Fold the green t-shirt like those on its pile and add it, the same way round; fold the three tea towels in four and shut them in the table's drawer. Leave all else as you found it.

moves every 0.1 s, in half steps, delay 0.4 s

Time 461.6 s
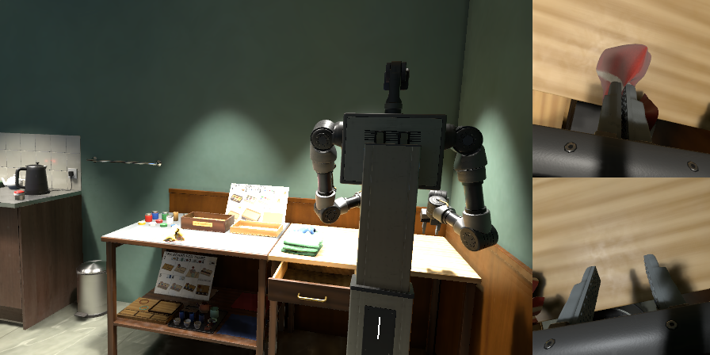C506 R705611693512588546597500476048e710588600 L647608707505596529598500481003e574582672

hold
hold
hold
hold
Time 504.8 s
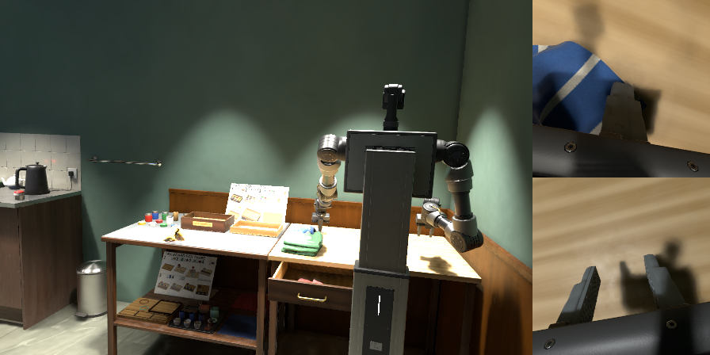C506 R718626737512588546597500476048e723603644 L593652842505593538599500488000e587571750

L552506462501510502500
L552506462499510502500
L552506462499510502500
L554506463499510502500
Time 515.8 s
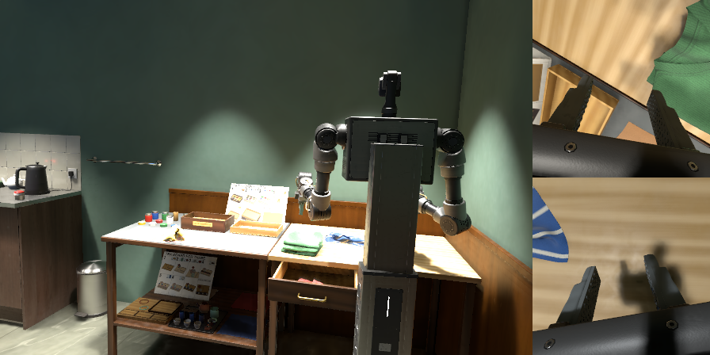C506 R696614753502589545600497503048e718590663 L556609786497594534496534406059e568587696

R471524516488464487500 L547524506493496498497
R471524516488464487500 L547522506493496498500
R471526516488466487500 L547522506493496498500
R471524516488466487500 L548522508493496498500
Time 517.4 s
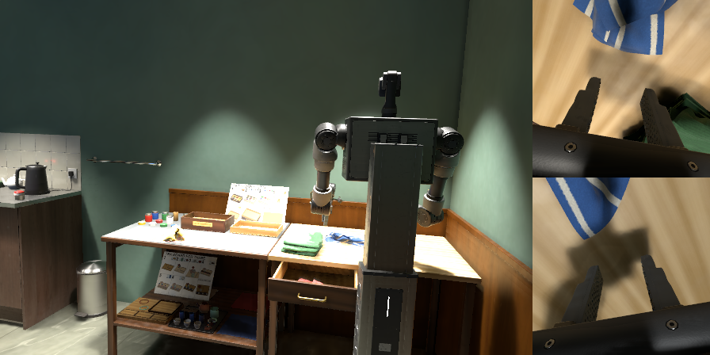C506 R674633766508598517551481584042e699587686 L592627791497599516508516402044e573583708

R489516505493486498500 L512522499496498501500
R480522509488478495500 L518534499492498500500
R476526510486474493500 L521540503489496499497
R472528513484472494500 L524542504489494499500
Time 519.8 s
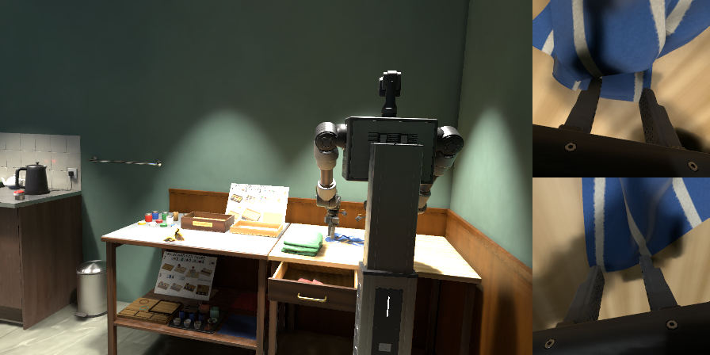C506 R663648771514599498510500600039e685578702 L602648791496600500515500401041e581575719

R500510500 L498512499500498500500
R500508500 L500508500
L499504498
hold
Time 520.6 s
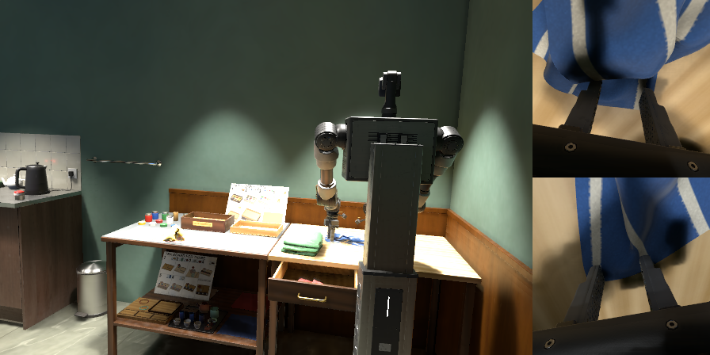C506 R662652772515599499510500600039e684577703 L602652791496600500517500401041e581574720

R500506500 L500506500
R500506500 L500506500
R502506499 L500504500
R502506499 L500504500
R502506499500500500495 L500506500500500500494
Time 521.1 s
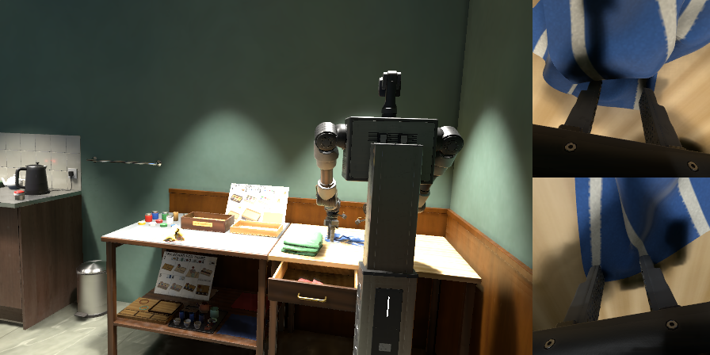C506 R662652772515599499510500600039e684577703 L602652791496600500517500401041e581574720

hold
hold
L501504502
L501506502
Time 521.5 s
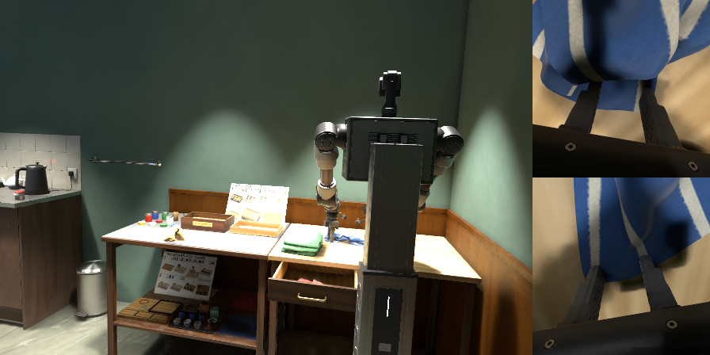C506 R662653772514599499510500600039e684577704 L601653791496600500517500401041e582574720

R502508499 L501506502500500500497
L500504500500500500509
R502506499
R502506499500500500495 L501506502500500500496
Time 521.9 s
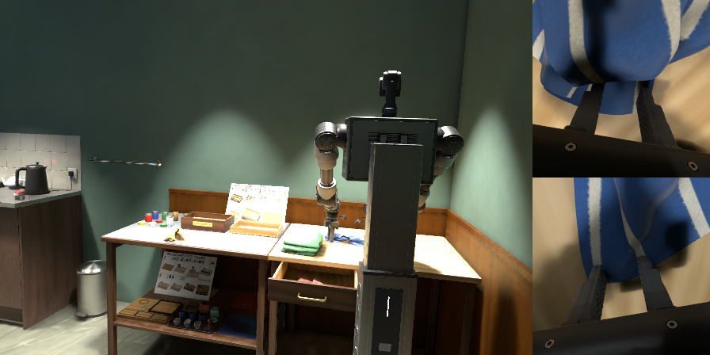C506 R662653772514599499510500600035e684577704 L602653791497600500517500401035e582574721

hold
hold
L498504501
hold
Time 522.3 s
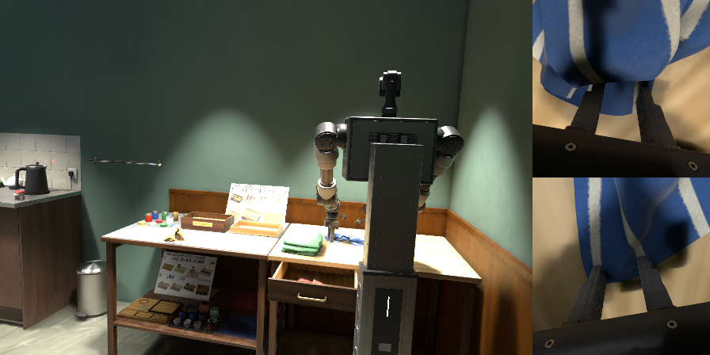C506 R662653772514599499510500600035e684577704 L602653791497600499516500401034e582574721

R502508499
L498506501
R502506499
R502506499500500500495 L500506500501500502494
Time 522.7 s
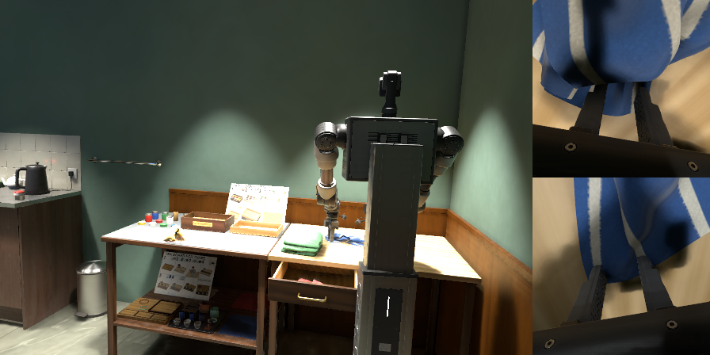C506 R662653772514599499510499600035e684577703 L602653791497600499516500401030e582574721

hold
hold
L498506501500500500500
R500508500499500498494 L498504501500500500495
hold
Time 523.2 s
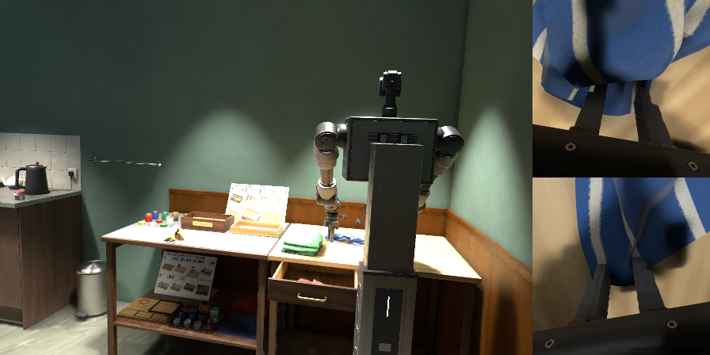C506 R663653772514599499510499600025e684577703 L602653791497600499516500401030e582574721

L499506502
R502506499
R502506499500500500495 L498506501500500500495
hold
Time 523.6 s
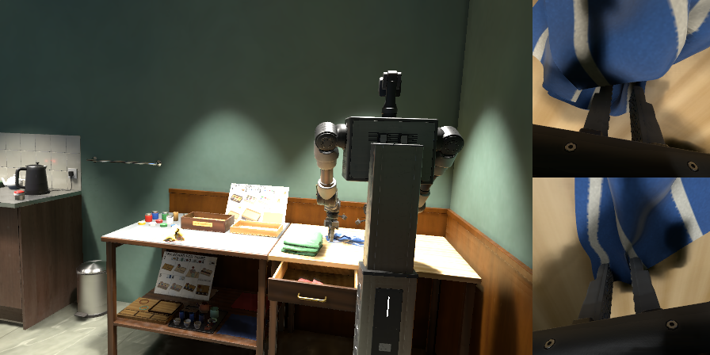C506 R663653772514599499510499600020e684577704 L602653791497600499516500401019e582574721

hold
hold
R500508500498500501495 L498504501501500502495
L498506501
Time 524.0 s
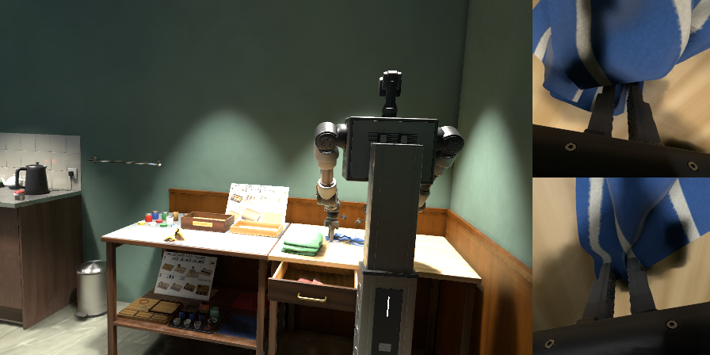C506 R663653772514599499510499600015e684577704 L602653791497600499516500401015e582574721

R500506500500500500500
hold
R502506499500500500497 L499506502500500500497
hold
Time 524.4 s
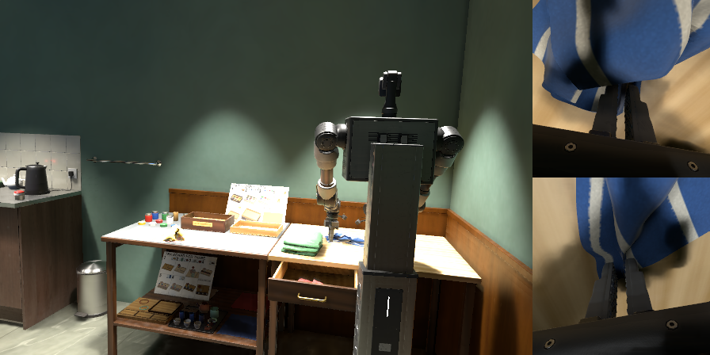C506 R663653772514599499510500600011e684577704 L602653791496600500516500401009e582574721

R502508499 L498506501500500500504
L498504501
R502506499500500500497 L498504501500500500497
L498506501500500500497
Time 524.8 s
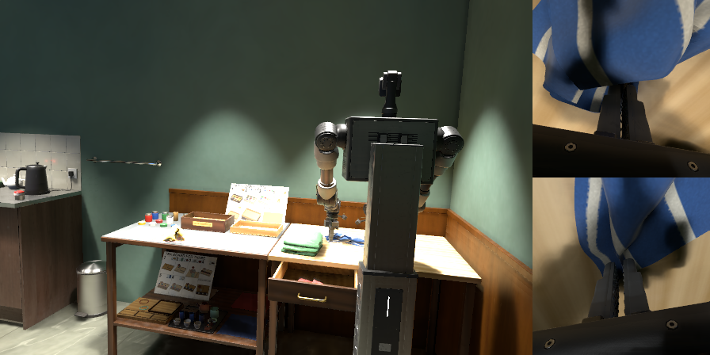C506 R663653772514599499510499600007e684577704 L602653791497600500516500401004e582574721

R501508498500500500497
hold
R501506498
R501506498498500499504
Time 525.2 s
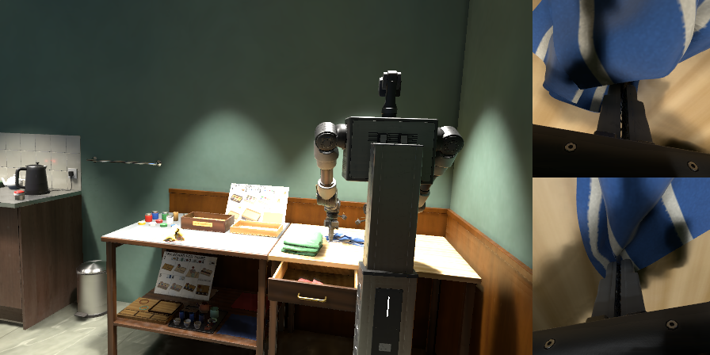C506 R662653772514599499510499600003e684577703 L602653791497600500516500401003e582574721

L500506500500500500504
R502508499
hold
hold
R507496502504500501500 L501494496502504501500
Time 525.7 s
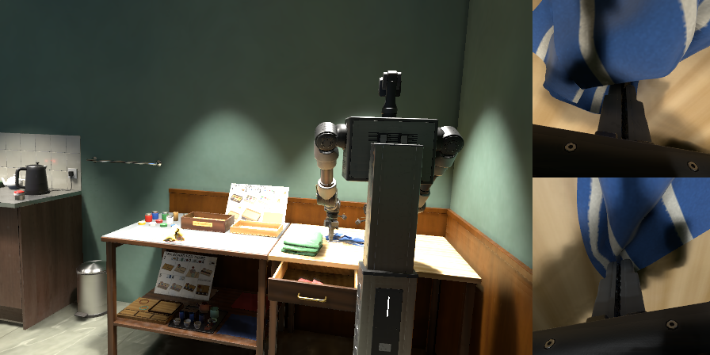C506 R662653772514599500510499600002e684577703 L602653791497600500516500401003e582574721

R512482507509498502500 L504478491509510502500
R520462511515498502500 L507460486515516500500
R522448515519500503500 L509448481518520499500
R524444514520500505500 L511442479520522499500
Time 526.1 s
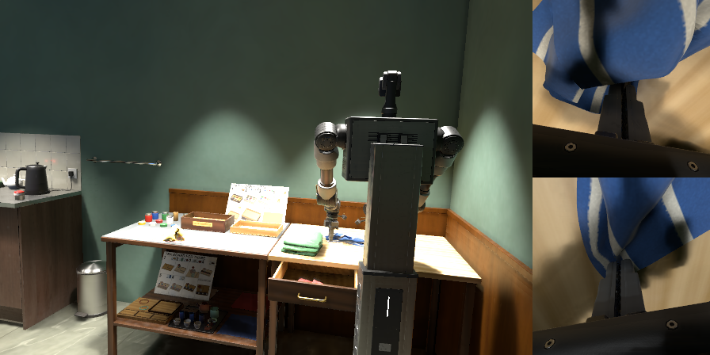C506 R662653772514599499510500600002e684577704 L602653791497600500516501401003e582574721

R525444516520500505500 L511442479520522499500
R523446517522498505500 L511444485520520499500
R523444517521498503500 L510444489520516499500
R520442511524498504500 L509442496522512498500
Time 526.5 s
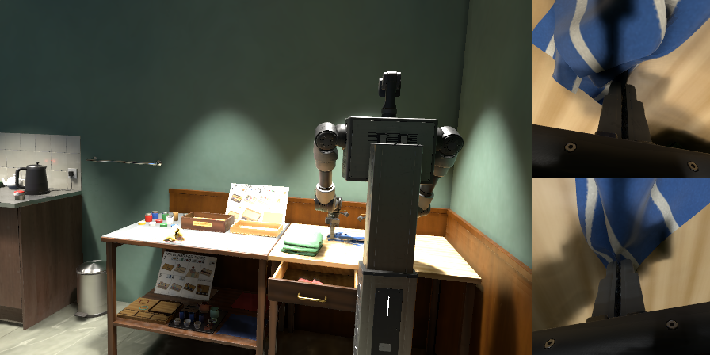C506 R666646774513599509509490599002e690581699 L603646788497600509506510401003e578580711

R518438506526498504500 L508440500524506496500
R517440502526498504500 L507438504523502494500
R516438506526498504500 L510436506525502493500
R516440506524496504500 L508438506526502495500
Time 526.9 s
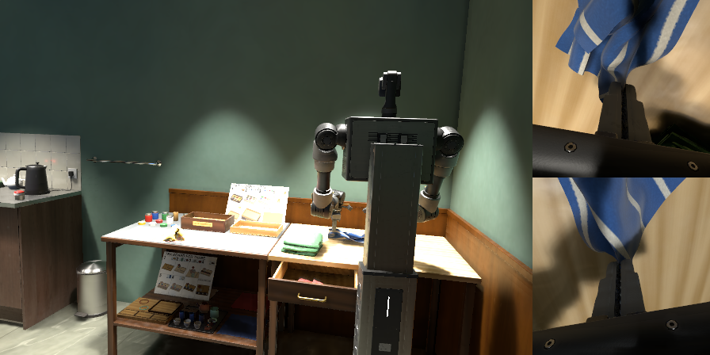C506 R671634777509597523509476597002e697584693 L605634785500597524493524403003e573586701

R516438506526496504500 L507438504526502495500
R516438504526498504500 L505438505525502493500
R515438502526498504500 L507438504523502494500
R514438505524494504500 L508438506523504492500
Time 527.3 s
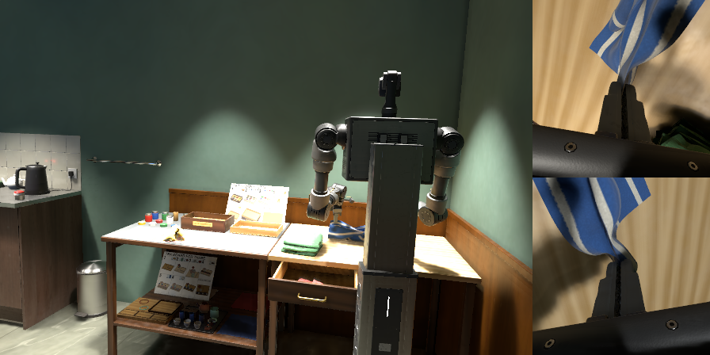C506 R674622778506591541508459591002e706586688 L607621785504591540491541409003e567587697

R510438508522494507500 L506438509522506490500
R508436508522494507500 L504436509522508490500
R508436508524492504500 L502436508520508491500
R508436508524492504500 L502434508520508491500
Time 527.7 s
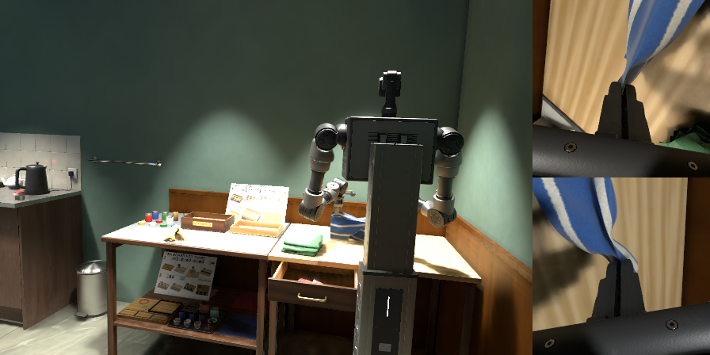C506 R678608779503582557508443582002e715586685 L608608786508583556492556418003e558586697

R508436508522492507500e471514475 L504436507520508491500e512508482
R508432508524492506500e445518471 L504434507522508490500e516506483
R506436507522494505500e429516473 L502438508522506490500e530508480
R506448507518496504500e438510485 L502448506516506492500e533508483
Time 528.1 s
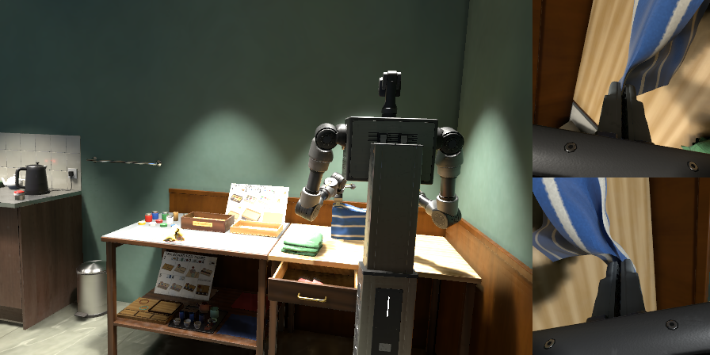C506 R680595781497572569506431572002e717586681 L609595788517572567492569428003e555587696

R507464504513496501500e454504491 L501464504511504495500e526504489
R507484502e474502494 L499482504508502498500e513502495
R502496501502500501500e489502499 L502494501e505502497
Le496500501
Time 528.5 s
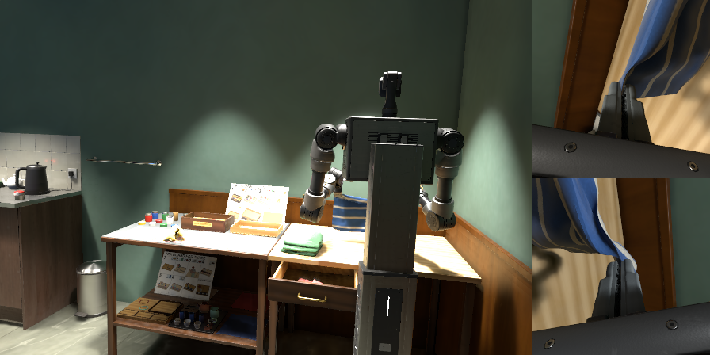C506 R681582782490560580505420560002e706590675 L610582790525560576494579439003e560588692

hold
hold
hold
R502500499
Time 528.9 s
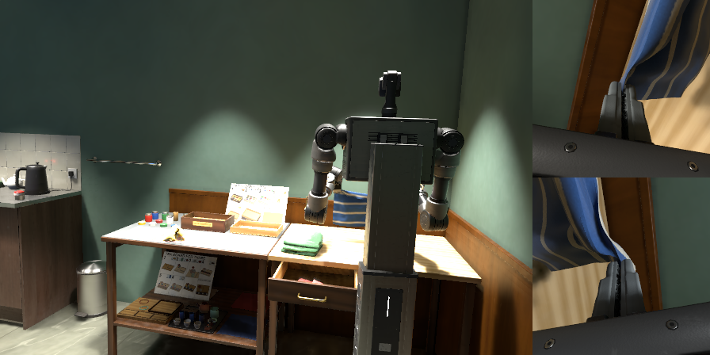C506 R682577783488555583505417556002e700590674 L611577790528555579495583444003e564589690

B500500498
B500500486
B500500468
R504500499 L504500501 B500500451
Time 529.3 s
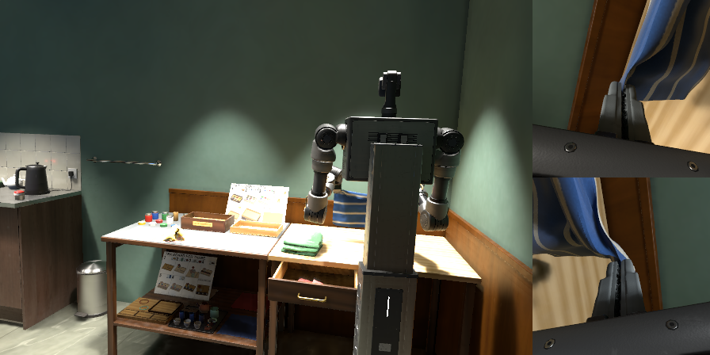C506 R682577783488555583505417556002e700590674 L610577790528555579495583444003e564589690

B500500445
B500500450
B500500464
B500500484
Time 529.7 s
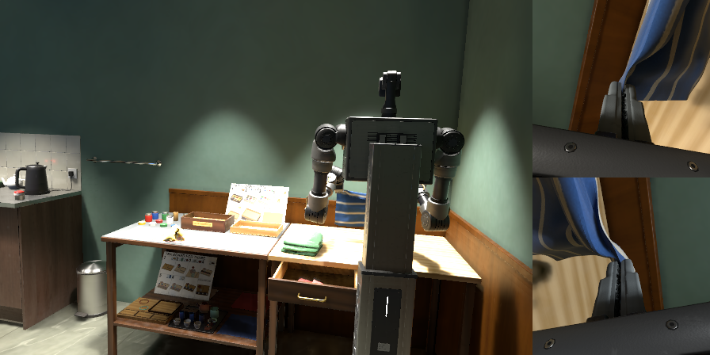C506 R685577781491555583507417556002e701590671 L614577791530555578494583444003e566589693

R494498502 L492500500
L494500500
hold
hold
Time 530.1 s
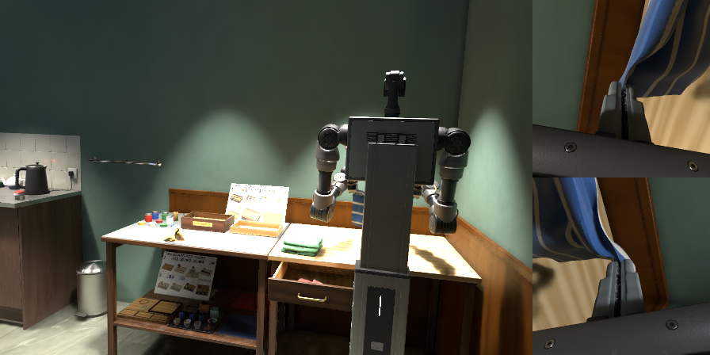C506 R707577771503555584516417554002e704590661 L639577791542555572485583446003e573589702

hold
hold
hold
hold
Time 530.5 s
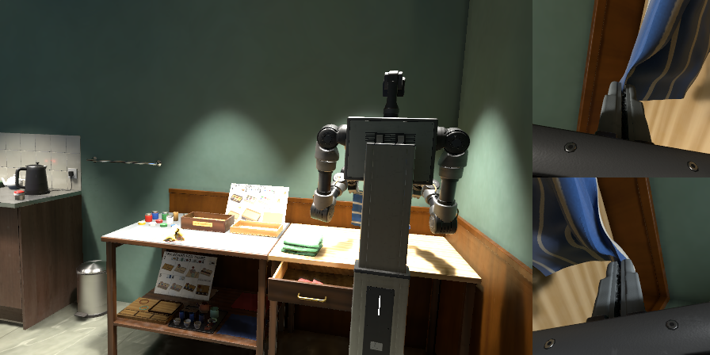C506 R707577771504555583516417554002e704590661 L638577791542555572485583446003e574589702

hold
hold
hold
hold
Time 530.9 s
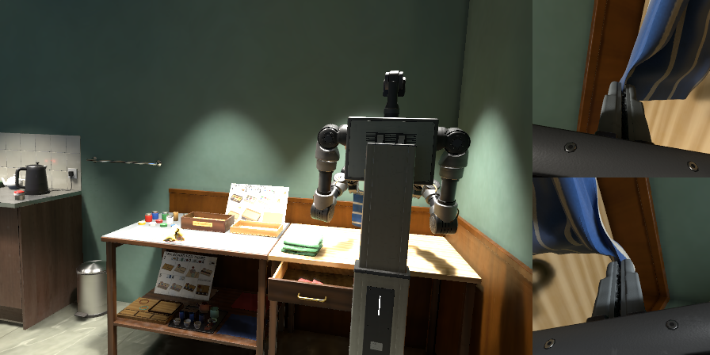C506 R707577771504555583516417554002e704590661 L638577791542555572485583446003e574589702

hold
hold
hold
hold
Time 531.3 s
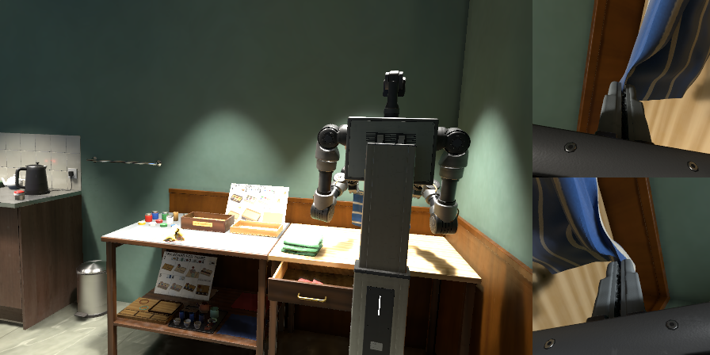C506 R707577771504555583516417554002e704590661 L638577791542555572485583446003e574589702

hold
hold
hold
hold
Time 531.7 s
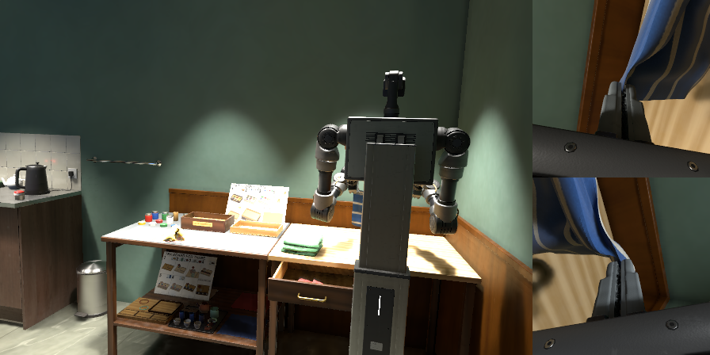C506 R707577771504555583516417554002e704590661 L638577791542555572485583446003e574589702

hold
hold
hold
hold
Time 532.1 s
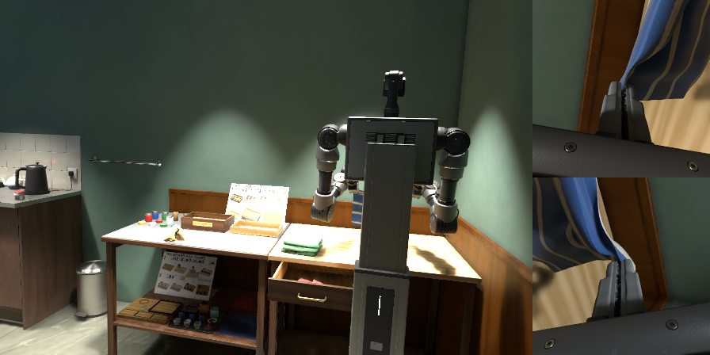C506 R707577771504555583516417554002e704590661 L638577791542555572485583446003e574589702

hold
hold
hold
hold
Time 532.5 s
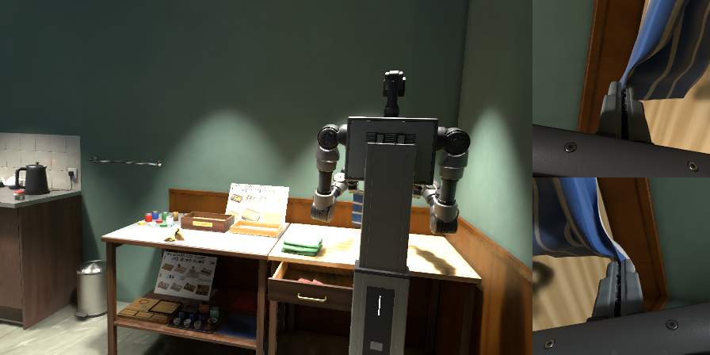C506 R707577771504555583516417554002e704590661 L638577791542555572485583446003e574589702

hold
hold
hold
hold
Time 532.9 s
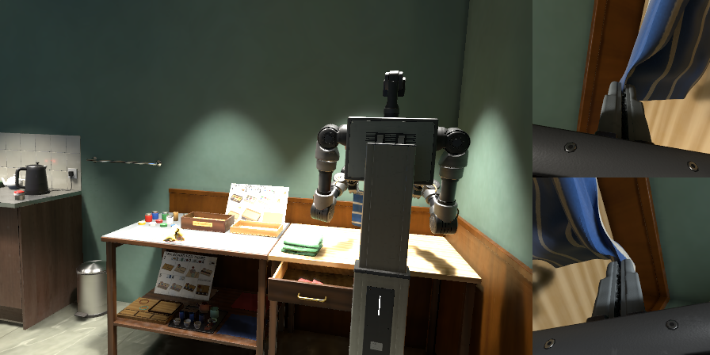C506 R707577771504555583516417554002e704590661 L638577791542555572485583446003e574589702

hold
hold
hold
hold
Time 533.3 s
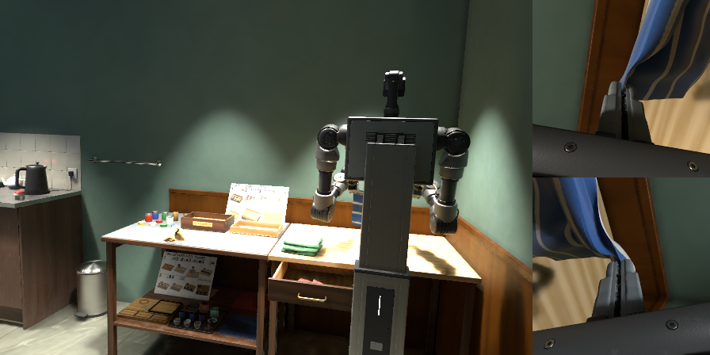C506 R707577771504555583516417554002e704590661 L638577791542555572485583446003e574589702

hold
hold
hold
hold
hold
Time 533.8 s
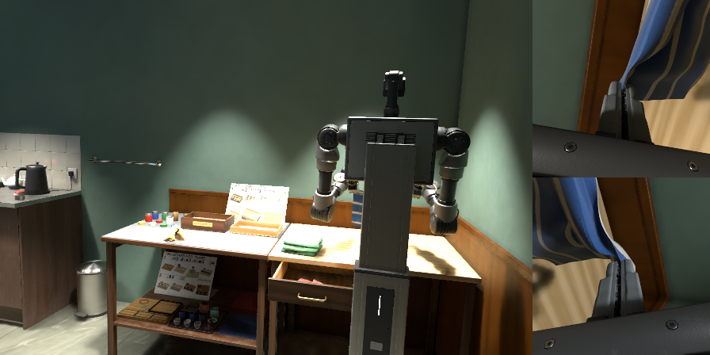C506 R707577771504555583516417554002e704590661 L638577791542555572485583446003e574589702

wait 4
R497502488 L496502486
R493506475 L491506473
R490510461 L483512459
R485512452 L481514449e438502475
R486514448499498498500 L479514443e442502470
R485514450e504504445 L480514445499498498500e473506453
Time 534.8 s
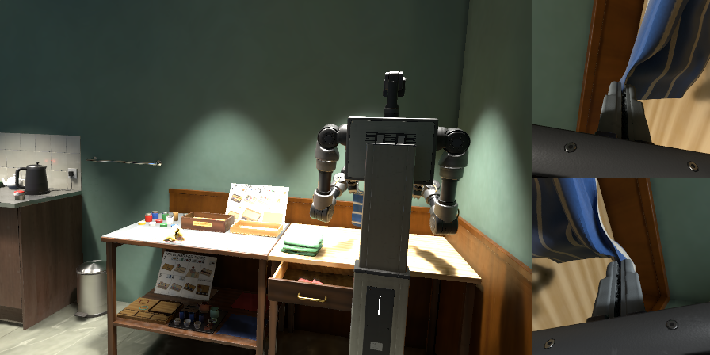C506 R707578770504555583516417554002e705590660 L638577790542555572485583446003e573589702

R487514452e482504447 L480516447e508512430
R489516451e457504445 L480518447e529512414
R489518449e446502444 L478520446e526510410
R489520449499500498500 L478522448e510504419
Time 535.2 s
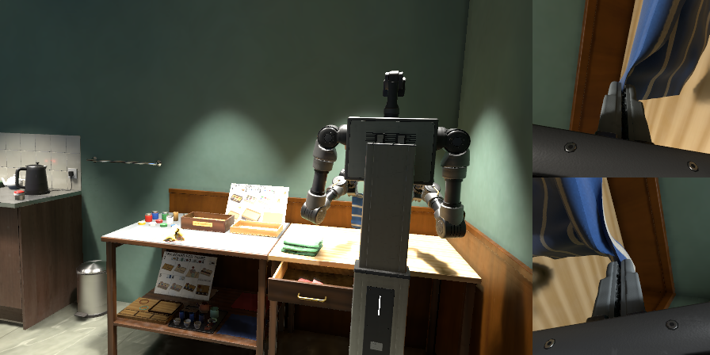C506 R704580761504555583515417554002e708592650 L634580781543555572485583446003e562590696

R487526450498500501500 L481528451498500501500e483498436
R487532452496500501500 L485534452496500499500e464492449
R487534452496498501500 L487534452496502499500e454490458
R489534451496498501500 L489534451496502499500e452488459
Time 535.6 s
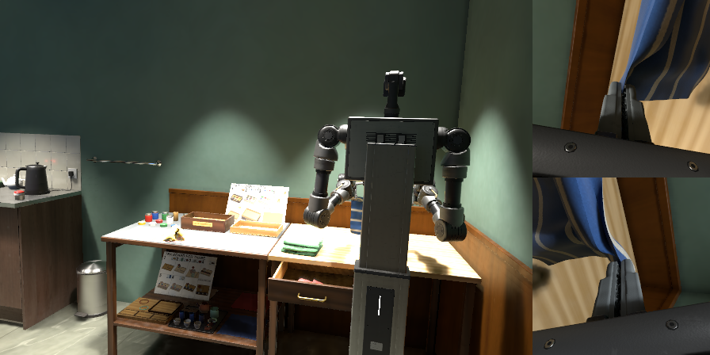C506 R702583751503555583514417554002e702592639 L631583769543555572486583446003e564592681

R489534449497500503500 L489534449496504499500e453486461
R488534455495500503500 L490532455496504499500e453484471
R496534486494500502500 L496534486494502502500e456490514
R506536523492500500500 L506536521492500502500e458494563
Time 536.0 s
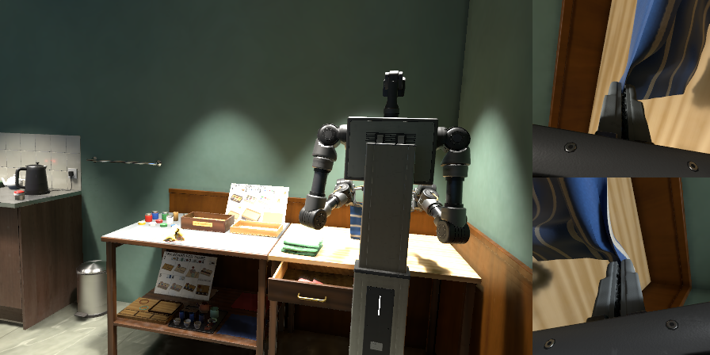C506 R698590739502557582514419556002e698591626 L627590758543556570486581444003e558591669

R512538546492500502500 L510536547490500503500e462496591
R514538552490500503500 L512538553490500503500
R513536548492502502500 L513536550492500502500
R512532545492502500500 L512534545492500502500
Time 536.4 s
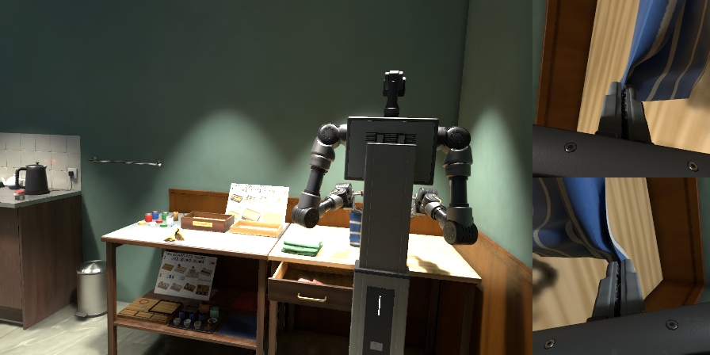C506 R697596733501559580515420559002e700589616 L625596751544558568485580442003e549588665

R509532543492500500500 L509532543492500502500
R512532546490500503500 L510532545490500503500
R513534550490500503500 L513534550490500503500
R513534548490502503500 L515534550491500504500
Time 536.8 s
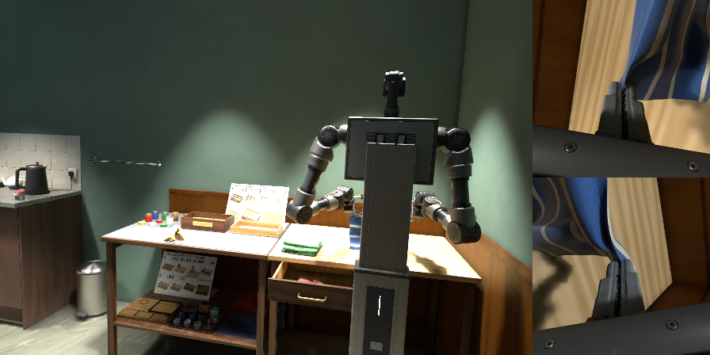C506 R700605744501565576517425564002e710591627 L628605762543563565484576437003e543587682

R512532546490502503500 L513532548491500504500
R512530546492500500500e485500554 L512532546491498504500
R512532546492500500500 L512532546491498504500
R512532546490502503500 L512532546491498504500
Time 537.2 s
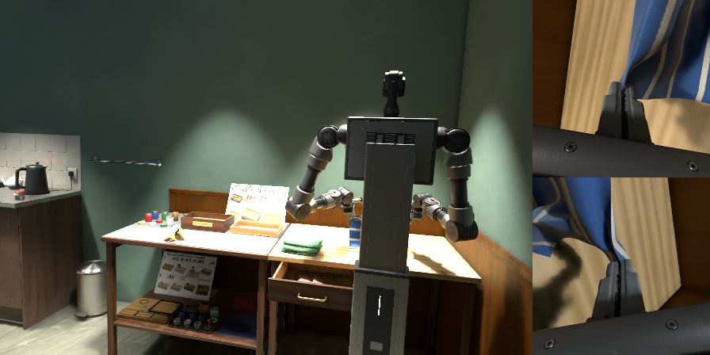C506 R702611752501569573517428568002e713591638 L630611771542567561483572433003e543586695

R513532548490502503500 L513532548491498504500
R512532546490500501500 L512532546491498504500
R512534546492500500500 L510534547491498506500
R512532545492502500500 L512532545493498506500
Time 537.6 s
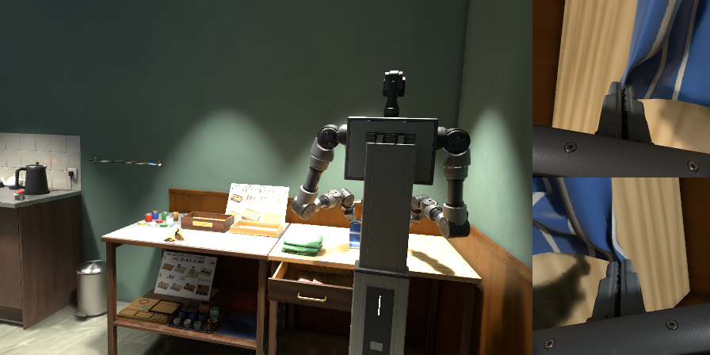C506 R705619763501574567518434573002e711591649 L633619782538573557481566428003e550586703

R509526535494502500500 L509526535495498503500
R507516525496502499500 L507518525497498503500
R503508512 L501508512
R501502502498500501500
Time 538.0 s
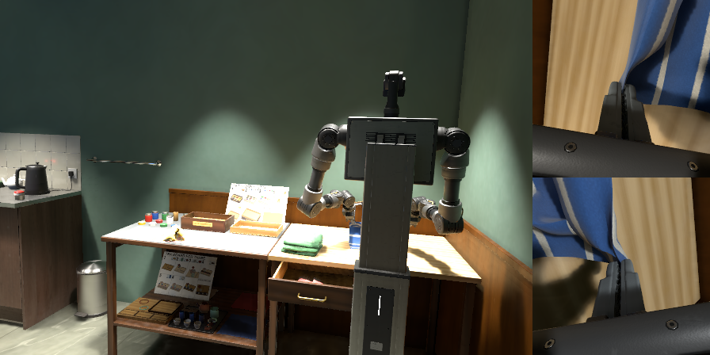C506 R707626773500578562520439577002e710590661 L636626792535578553480561423003e558585711

hold
hold
hold
hold
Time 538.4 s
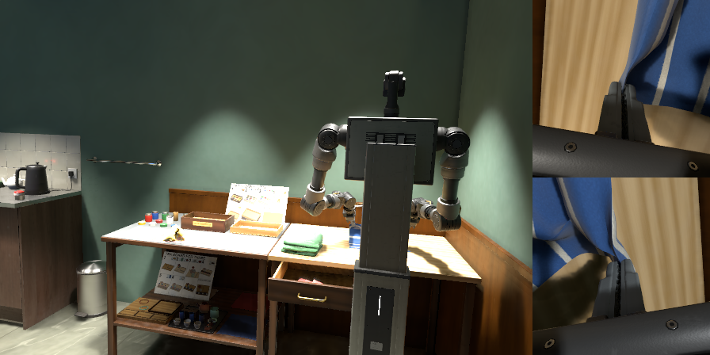C506 R708629778501580560520441578002e711588668 L637629796533579551480559422003e563584715

hold
L501500502
hold
hold
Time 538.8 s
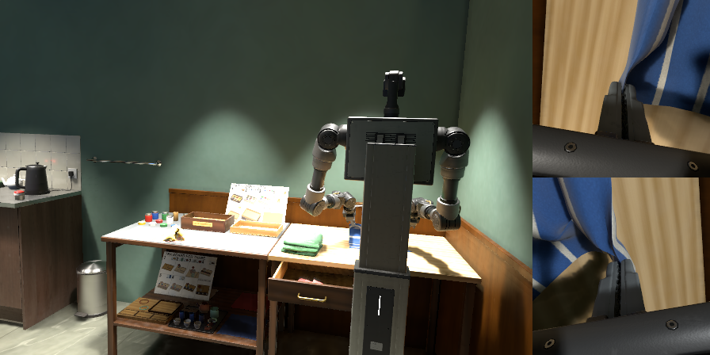C506 R708629778501580560520441578002e711588668 L637629796533579551480559422003e563584715

hold
R500500492498498499500 L499500490496500501500
R500500484495498495500 L497500480495500503500
R499502473492496494500 L496502468493500506500
R498502468490494492500 L494502460493500506500
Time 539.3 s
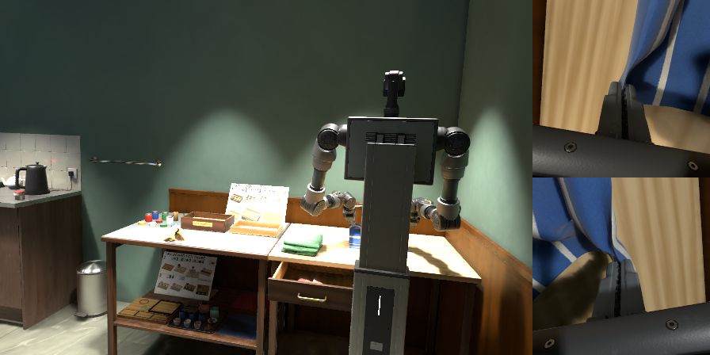C506 R708629778501580560520441578002e711588668 L637629797533579551480559422003e563584716

R497502466490494492500 L495502456491502506500
R497502466490494492500 L495502458492502508500
R495506466488494493500 L493506458492500508500
R495510464488494493500 L491508459492500508500
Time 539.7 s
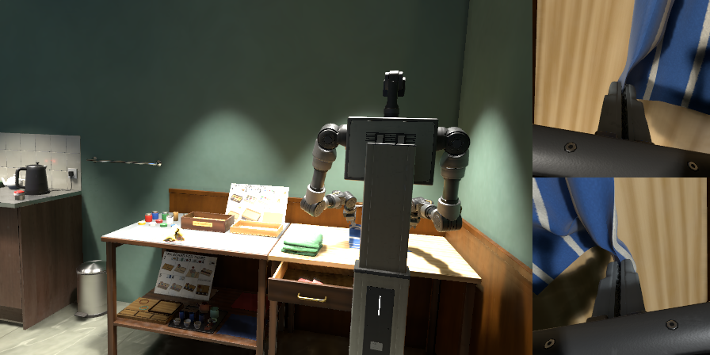C506 R708629774502582556517444581002e711588666 L636629792531582549478556420003e563584714

R495510464488496495500 L491510459491500506500
R494510462488496495500 L491510457491500506500
R495508464488494495500 L493510458492500508500
R495512464488494495500 L493512458490502509500
